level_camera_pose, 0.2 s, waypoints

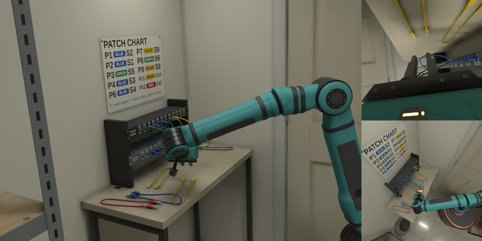R -6 505 1393, 16 63 76, -98 0 21, 23. Camera 599, -1 23 97, 100 6 0
R498626598516563576402500521023

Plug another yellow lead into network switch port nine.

R492635602516563576402500520023
